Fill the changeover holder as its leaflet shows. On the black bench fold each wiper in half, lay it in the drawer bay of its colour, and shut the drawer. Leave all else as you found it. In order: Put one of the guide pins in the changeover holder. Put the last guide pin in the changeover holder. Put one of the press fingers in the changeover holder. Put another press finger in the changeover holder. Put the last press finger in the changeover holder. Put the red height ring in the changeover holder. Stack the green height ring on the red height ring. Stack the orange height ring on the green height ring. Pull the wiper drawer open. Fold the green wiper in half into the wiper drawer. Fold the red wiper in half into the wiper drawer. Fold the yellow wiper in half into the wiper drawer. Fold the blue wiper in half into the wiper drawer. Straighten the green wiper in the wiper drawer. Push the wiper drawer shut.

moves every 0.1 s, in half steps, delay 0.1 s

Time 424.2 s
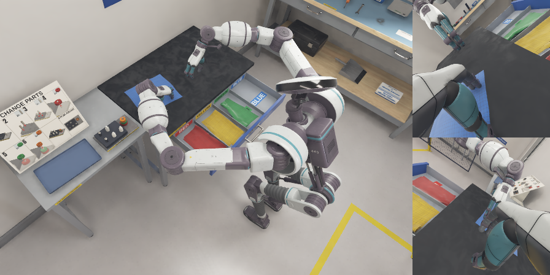C557 R502807567500600499434499424057t521519653i530596654m506597654e628756594 L455830523492599509435501424119t521514652i529378656m506370655e480784399

L500496498498502502500t500490501i500507499m500510500
L500490500t500489500i500509499m500510500
L498484502t500489500i500510500m500511500
L498482504t500489500i500510500m500511500
L496484504498502500500t500489500i500511500m500511500
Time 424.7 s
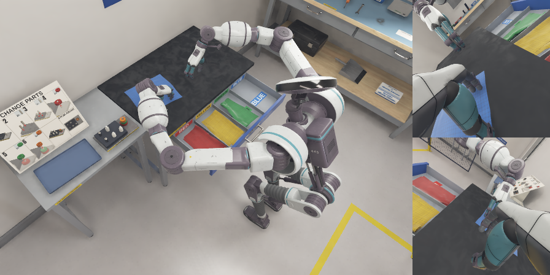C557 R502807567500600499434500424057t521519653i530596654m506597654e628756594 L455828523491599508434501425094t522500653i530389654m506383654e480783399

L496490504498504500500t500489500i500510500m500511500
L494496506496506498500t500489500i500505500m499512500
L494498506496506498500t500499500i500501500m499500500
L494500506496506498500t500489500i500508500m500503500
L492500506496506498500t500501500i500501500
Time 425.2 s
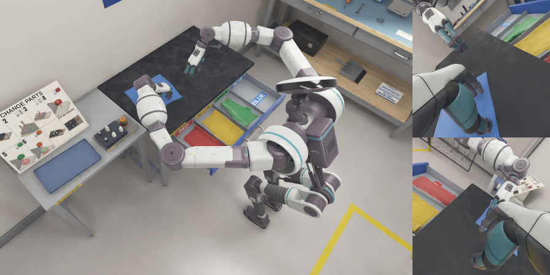C557 R502807567500600499434500424057t521519653i530596654m506597654e628756594 L454825524493600507431500427066t522486653i530401655m506399654e480782404

L492500506496506496500t500497500i500501500m500505500
L492498508496506496500t500499500i500499500m500501500
L494500508496506498500t501487499i500507499m500503500
L494500506496506498500t500499500i500499500m500501500
L494500506494506498500t500501500i500498500m500502500
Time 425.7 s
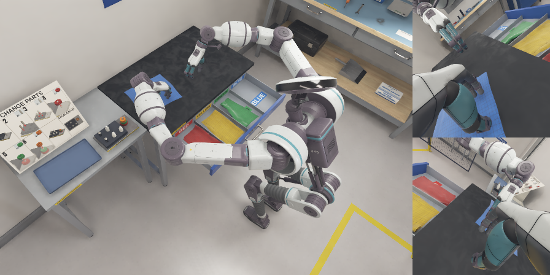C557 R502807567500600499434500424057t521519653i530596654m506597654e628756594 L452825526496600504428500431058t522480653i530405655m506400654e480781410

L492500508494506498500
L492502508496506498500m500501500
L494502506496506498500
L494504504496504498500
L496508504
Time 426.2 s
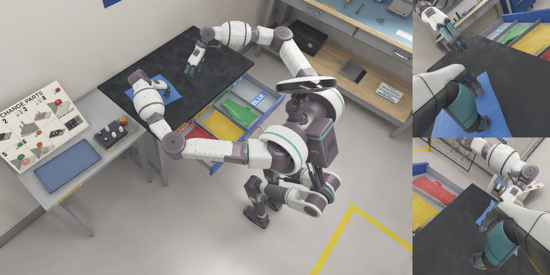C557 R502807567500600499434500425057t521519653i530596654m506597654e628756594 L450825527499600500424499435058t522481653i530403655m506402654e481781418

L498510502
L498508500
L498506500
hold
hold
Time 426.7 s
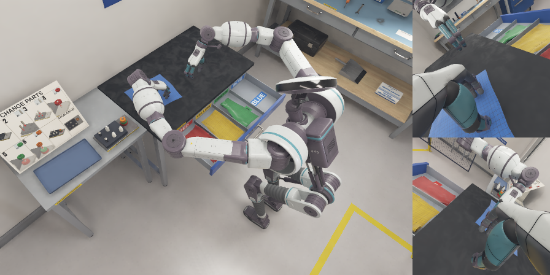C557 R502807567500600499434500424057t521519653i530596654m506597654e628756594 L449827528499600499423499436058t522481653i530403655m506402654e481781420

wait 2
L502502502
L502504502500502500500
L502504502
L502504502
L502506504
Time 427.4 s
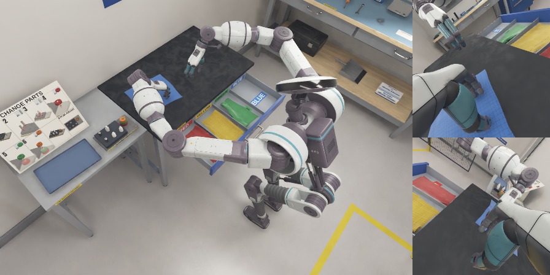C557 R502807567500600499434500425057t521519653i530596654m506597654e628756594 L449828528499600499423499436058t522481653i530403655m506402654e481782420

L500508502
L500508500
L500508500e500498496
L500500500
hold
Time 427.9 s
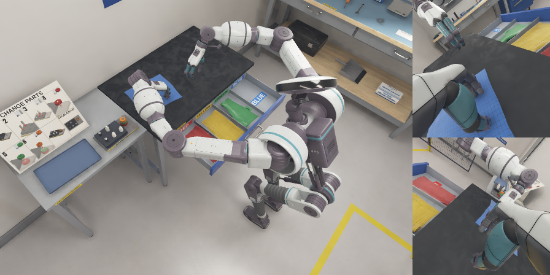C557 R502807567500600499434500424057t521519653i530596654m506597654e628756594 L450829528499600499423499436058t522481653i530403654m506402654e481782420

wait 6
L500502500
L500504500
hold
hold
hold
L500506500500500500500
L500504500
hold
hold
Lt500497500i500502500m500502500
Lt500495500i500505500m500505500
hold
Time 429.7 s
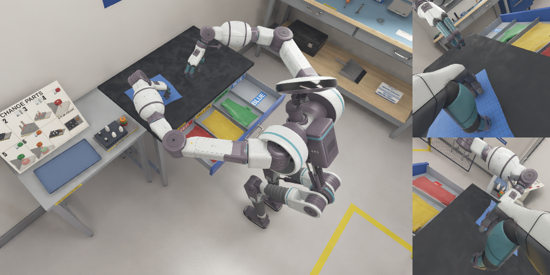C557 R502807567500600499434499424057t521519653i530596654m506597654e628756594 L450829528499600499423499436058t522481653i530403654m506403654e481782420

Lt500495500m500505500
Lt500496500i500505500m500505500
Lt500496500i500505500
Li500505500m500505500
Lt500496500i500506500m500505500
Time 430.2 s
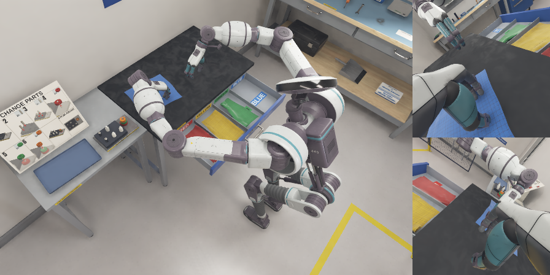C557 R502806567500600499434499425057t521519653i530596654m506597654e628756594 L450829529499600500423499436046t522475653i530406655m506410654e481782420

Lt500496500
Li500506500m500505500
Lt500496500i500507499m500505500
Lt500496500i500507499
Lt499496500i500507499m500505500
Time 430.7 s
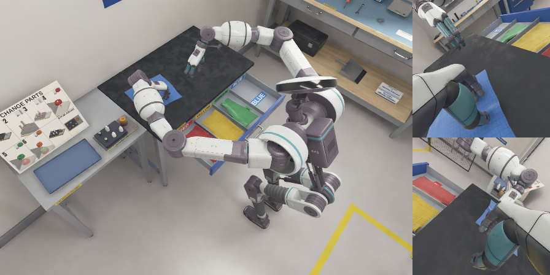C557 R502806567500600499434499424057t521519653i530596654m506597654e628756594 L450829529500600500423499436037t522471653i530410655m506417654e481782420

Lt500495500i500505500m500505500
Lt500495500i500504500
L500504502t500495500i500504500m500505500
Lt500494499i500505500m500505500
Lt500493499m500505500
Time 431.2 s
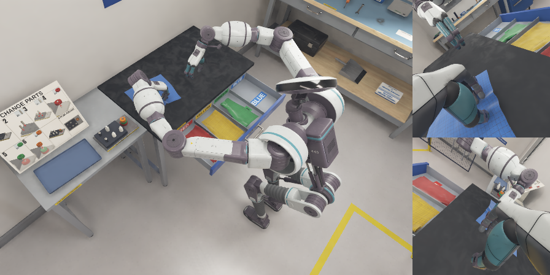C557 R502806567500600499434500424057t521519653i530596654m506597654e628756594 L450829528499600499423499436026t522468654i530418654m506424654e481782420

Lt500492499i500505500m500505500
L500502500i500505500m500505500
Lt500499500i500506500m500505500
L500504500i500506500m500505500
Li500507500m500505500
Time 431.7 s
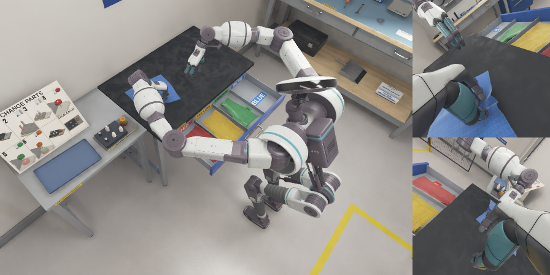C557 R502807567500600499434499425057t521519653i530596654m506597654e628756594 L450829529499600499423499436013t522461653i530423655m506432655e481782420

Li500508499m500505500
Li500509499m500505500
Li500509499
Lt501489497i500508497m500502498
Lt502477494i500515494m500505497
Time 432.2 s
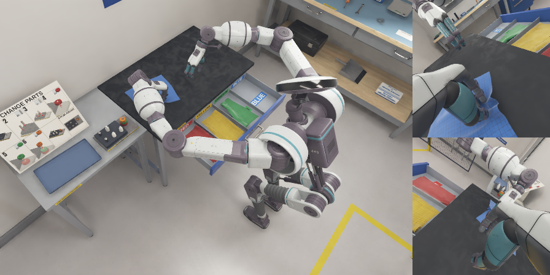C557 R502806567500600499434499425057t521519653i530596654m506597654e628756594 L450829529499600500423499436008t521463654i530430656m506439655e481782420

Lt503469489i499519491m501509495
hold
Lt503480492
L500502500t503480492
Li501515493
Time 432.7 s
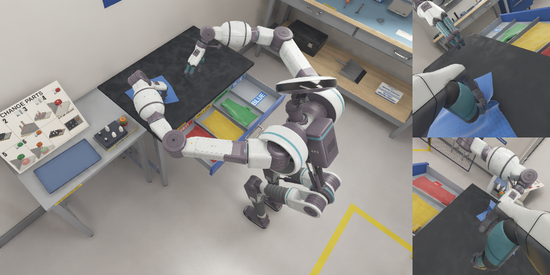C557 R502807567500600499434500424057t521519653i530596654m506597654e628756594 L450829528499600499423499436000t521450651i528438653m507443652e481782420

L500504500t503479492
hold
hold
L500504500i496515494
hold
Lt503479491
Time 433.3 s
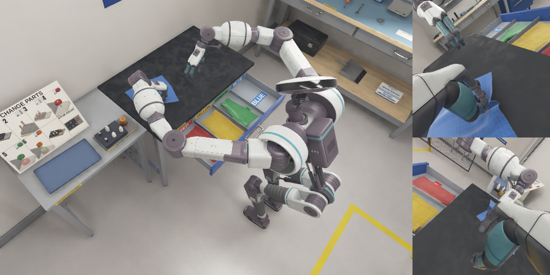C557 R502807567500600499434499424057t521519653i530596654m506597654e628756594 L450829528499600499423499436000t522449651i532438653m507443653e481782420

Li501517493
L498504502
Li502517492
Lt504478491i500517492
hold
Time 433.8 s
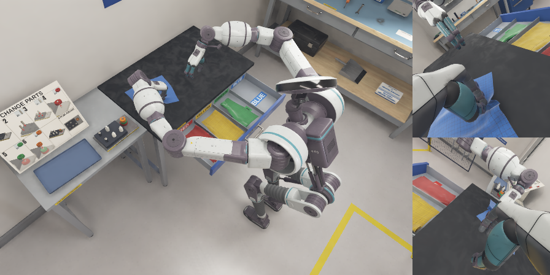C557 R502807567500600499434499425057t521519653i530596654m506597654e628756594 L450829529499600499423499436000t521450651i529438654m507443653e481782421

hold
hold
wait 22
L500498498
L502496496
L504492496
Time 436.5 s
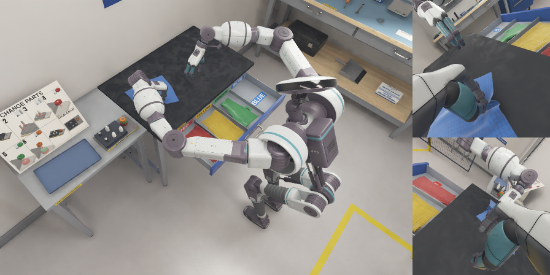C557 R502807567500600499434499424057t521519653i530596654m506597654e628756594 L450829528499600499423499436000t521449651i530439654m507443653e481782420

L506490494
L510490490
L515494487
L515496487
L510498490
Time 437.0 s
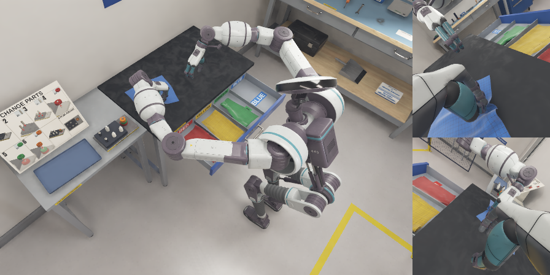C557 R502807567500600499434499424057t521519653i530596654m506597654e628756594 L452827526499600499423499436000t521449651i530439654m507443653e481782417

Lm500503497
L500502500m500506497
L500500500
L500496500t503485494i499510495m500500499
L500492500t501506500i500487502m499488501
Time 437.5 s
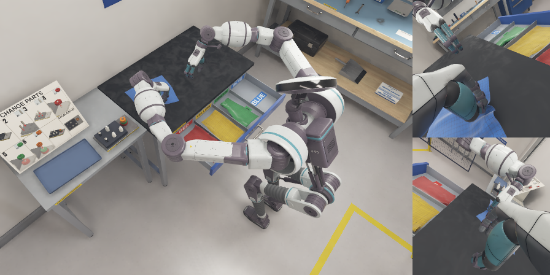C557 R502807567500600499434499425057t521519653i530596654m506597654e628756594 L453827525499600499423499436000t521449651i530438654m506443653e481782415

L500486500t500526503i501474502m499469503
L500482500t500531503i501473501m499469503
L498482500502500498500t499525502i499480500m500479501
L494486498504498496500t500511500i499488499m500487499
L490490496504498494500
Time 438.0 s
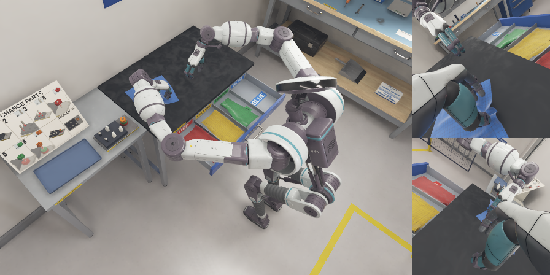C557 R502807567500600499434499424057t521519653i530596654m506597654e628756594 L453823525500600500423500436047t521477654i531410655m506411655e480781415

L486494495506498492500m500495500
L486498495506498492500
L486500495506498492500
L486498495506498492500
L486498495508498492500
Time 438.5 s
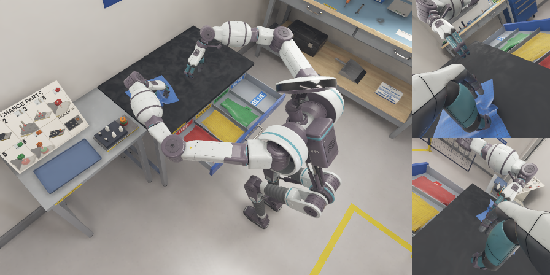C557 R502807567500600499434499424057t521519653i530596654m506597654e628756594 L450822524507600506424509435054t521479653i530405655m506405655e481782414

L486498495508498492500
L486498495506498492500
L486498497506498492500
L486498497506498492500
L484498495506498492500
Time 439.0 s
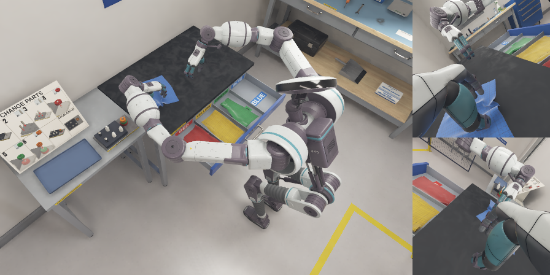C557 R502807567500600499434500424057t521519653i530596654m506597654e628756594 L447821524514598513427519435054t521479653i530405655m506405655e481784414

L486498495508498492500
L486502495506498492500
L488506495504498492500
L490512498504498496500e500502500
L494518498
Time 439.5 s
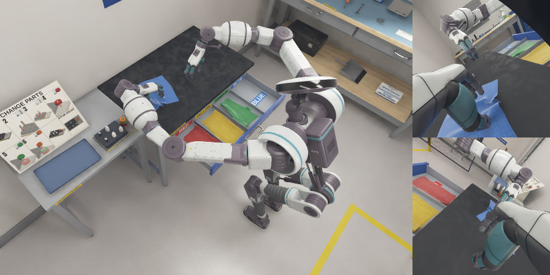C557 R502807567500600499434500424057t521519653i530596654m506597654e628756594 L443821523520596518429527435054t521479653i530405655m506405655e481786415

L496516498500500500500
L498514498
L498508500
hold
hold
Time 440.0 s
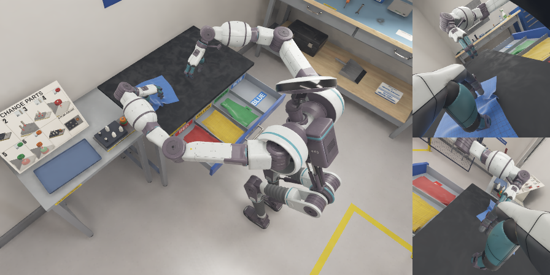C557 R502807567500600499434500424057t521519653i530596654m506597654e628756594 L442824522520596519430528435054t521479653i530405655m506405655e481787416

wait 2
L500502500
L500504500
L500506500
L500506500
L500506500
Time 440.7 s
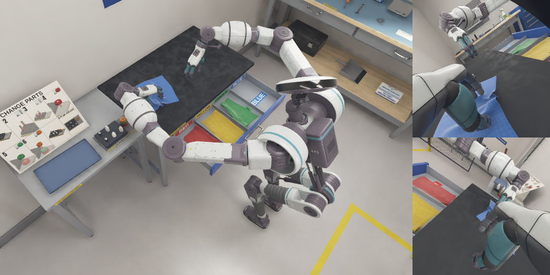C557 R502807567500600499434499424057t521519653i530596654m506597654e628756594 L442825522520596519429528435054t521479653i530405655m506405655e482788416

L500506500
L500506500
L500500500
hold
hold
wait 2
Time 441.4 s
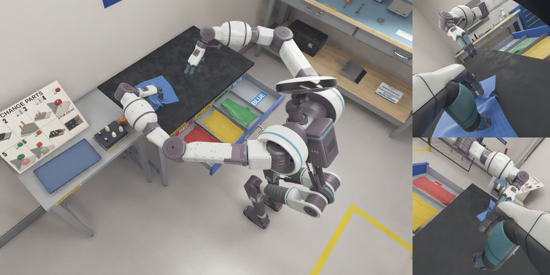C557 R502807567500600499434499424057t521519653i530596654m506597654e628756594 L442826522520596519429527435053t521479653i530405655m506405655e482788416

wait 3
L500502500
hold
L500504500
hold
L498504498
L496502496
L492502494
L490502492t500502500
L488502489
L488502489
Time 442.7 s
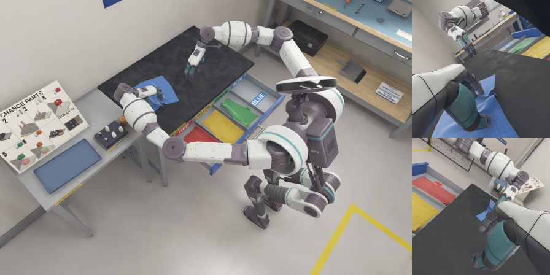C557 R502807567500600499434499425057t521519653i530596654m506597654e628756594 L441826521520596519429527435052t521477653i530405655m506405655e482788416

L488502489
L488502491t500504500
L488502491
L492502494t499505500
L494504494
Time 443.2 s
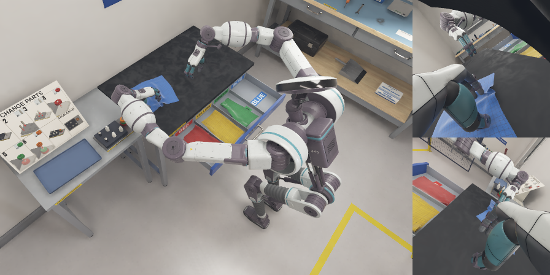C557 R502807567500600499434499425057t521519653i530596654m506597654e628756594 L438826519520596519429528435052t522477653i530405655m506405655e482788416

Lt499505500
Lt500506500
hold
hold
L500496500t500506501
L500490500t500506501
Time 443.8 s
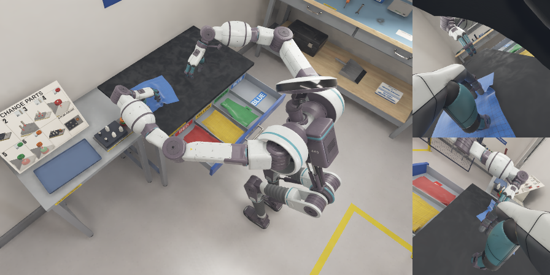C557 R502807567500600499434499425057t521519653i530596654m506597654e628756594 L438826518520596519429527435052t521478652i530405655m506405655e482788416

L500484500
L504480502t500498500
L512480511494500508500t500496500
L521488517487502515500
L531494521483502519500
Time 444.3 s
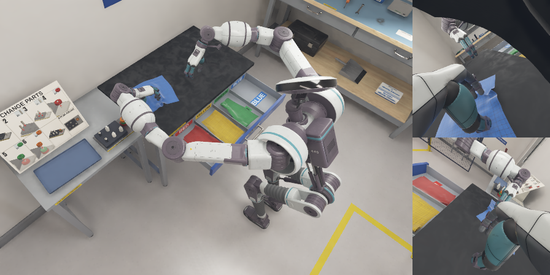C557 R502807567500600499434500424057t521519653i530596654m506597654e628756594 L439823519518597517429525434056t521482653i530405655m506405655e481786415

L533498523481502519500
L533502523481504519500
L531508523483504517500e500478510
L521514517489502512500
L512518509
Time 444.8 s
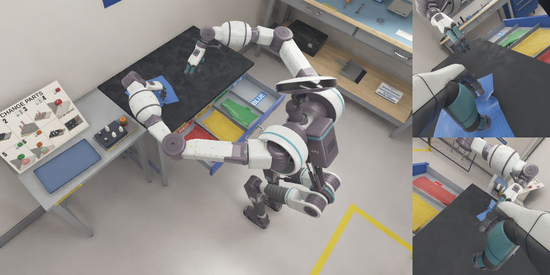C557 R502807567500600499434500424057t521519653i530596654m506597654e628756594 L446823524501600501425502434054t521480653i530405655m506405655e481781417

L506520502
L502514502
L502508502
hold
hold
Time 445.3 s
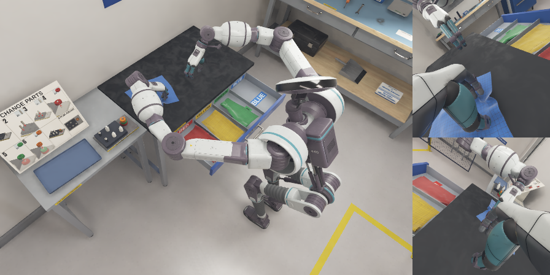C557 R502807567500600499434500424057t521519653i530596654m506597654e628756594 L448827525500600499425499434054t521480653i530405655m506405655e481782417

hold
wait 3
L500502500
hold
L500504500
L500506500
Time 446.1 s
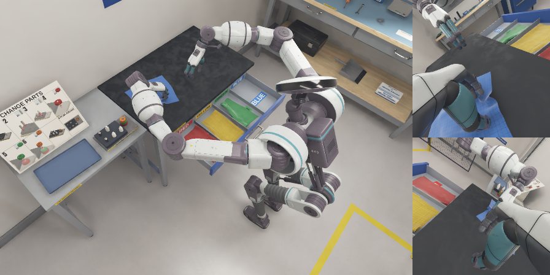C557 R502807567500600499434499424057t521519653i530596654m506597654e628756594 L448827525500600499425499434054t521480653i530405655m506405655e481782417

L500508500
L500508498
L500508498
L500508500
L500500500
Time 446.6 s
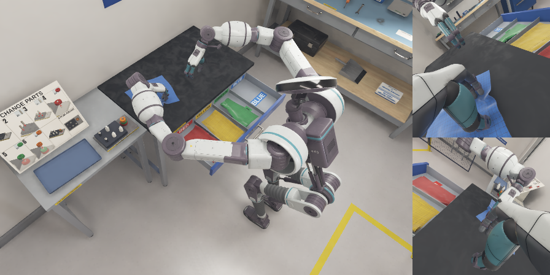C557 R502807567500600499434499424057t521519653i530596654m506597654e628756594 L448829525500600499425499434054t521479653i530405655m506405655e481783417

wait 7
L500502500
L500504500
hold
hold
hold
hold
Lt500499500
Li499500500
Lt501499500
hold
hold
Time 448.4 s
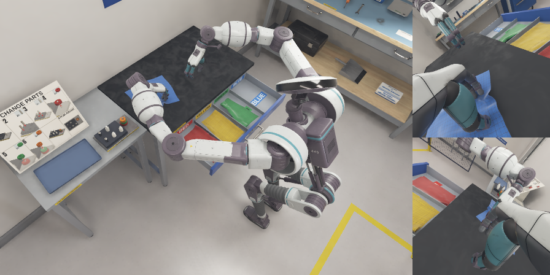C557 R502807567500600499434499424057t521519653i530596654m506597654e628756594 L448829525499600499425499434054t521479653i529405655m506405655e481783417

Lt500497500i500502500m500503500
Lt500495500i501505500m500505500
Lm500505500
Lt500494500i500505500m500505500
Li500505500m500505500
L500504502t500494500i500505500m500505500
Lt500494500i500505500m500505500
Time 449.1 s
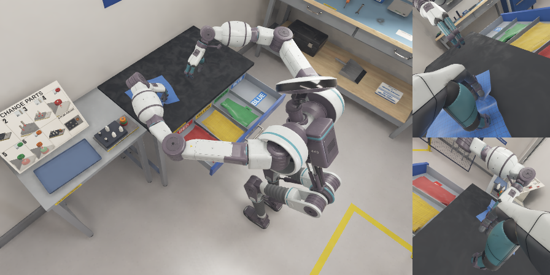C557 R502806567500600499434500424057t521519653i530596654m506597654e628756594 L448829525499600499425499434045t521477654i530411655m506411655e481783417

Lt500493500i500505500m500505500
Lt500498499i500505500m500505500
Li500505500m500506500
Li500506500m500506500
L500502500i500506500m500506500
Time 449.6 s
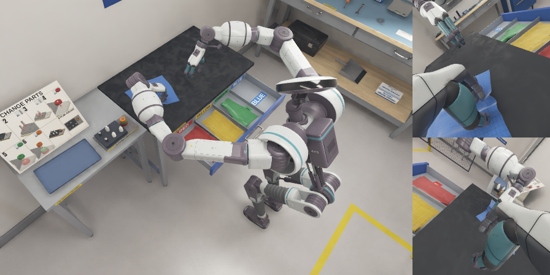C557 R502806567500600499434500425057t521519653i530596654m506597654e628756594 L448829525499600499425499434035t521474653i530418655m506419655e481783417

Li500506500m500506500
L498504498i500507499m500506499
Li500508499m500506499
Li500508499m500505500
Li500501499m500504500
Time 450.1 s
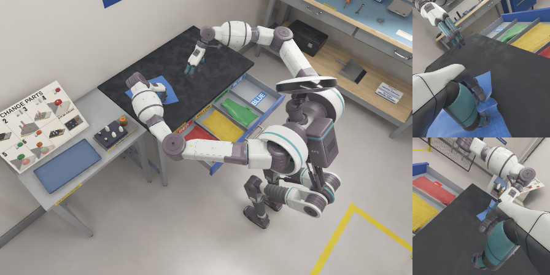C557 R502806567500600499434499425057t521519653i530596654m506597654e628756594 L448829525500600499425499434027t521474653i530425655m506428654e481783417

Lm500504500
Li500498500m500505500
Lm500505500
L500504500i500499500m500505500
Lt500495500i500501500m500501500
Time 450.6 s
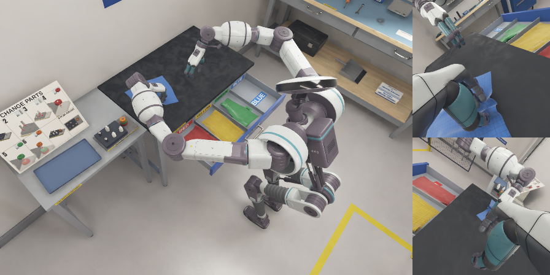C557 R502806567500600499434499424057t521519653i530596654m506597654e628756594 L448829525500600499425499434023t521473653i530426655m506435655e481783417

Lt501484498i500508498m500503498
L500502500t502473494i499515495m501506496
Lt503470491i499520493m501509495
Lt502478493m501508497
L500502500i500509497m500507498
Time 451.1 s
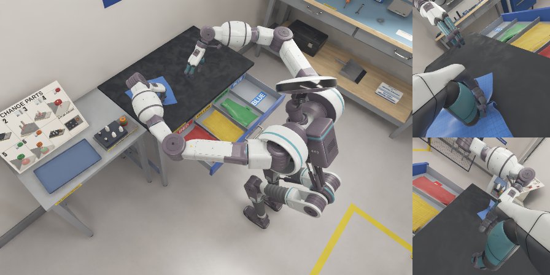C557 R502807567500600499434499424057t521519653i530596654m506597654e628756594 L448829525500600499425499434000t523452649i529438651m506442651e481784417

Lt502486495i500510496
Lt502484495i500512496
Lt502484494i499513495
Lt502483494
Lt502482493i499515494
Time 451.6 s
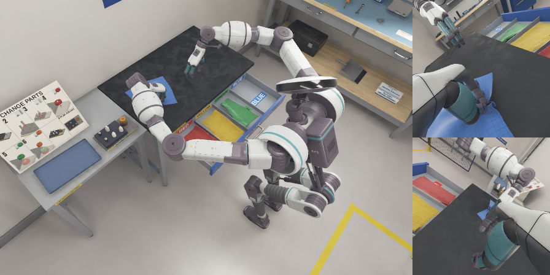C557 R502806567500600499434499424057t521519653i530596654m506597654e628756594 L448829525499600499425499434000t522451650i530438652m506445652e481784417

hold
hold
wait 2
L500500500
L502498498
L504494496
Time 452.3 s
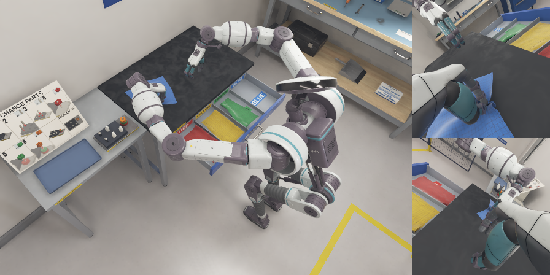C557 R502806567500600499434499424057t521519653i530596654m506597654e628756594 L448829525499600499425499434000t522451650i531439653m506445651e481784417

L506490494
L510490490t503482493
L515494487
L517498485
L519500485502498500500i498515493
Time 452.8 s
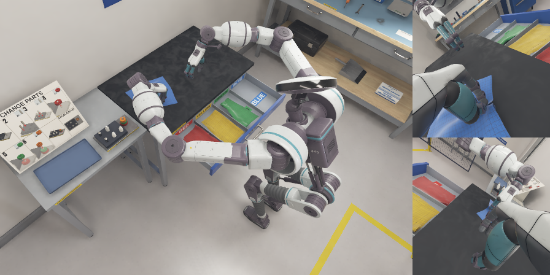C557 R502807567500600499434499424057t521519653i530596654m506597654e628756594 L450827523499600499425499434000t522450650i531439653m506447651e481783413

L519502483
L519500483
L519498485i494512494
L519498485500498498500t502483493i493511495
L519500485e499496474
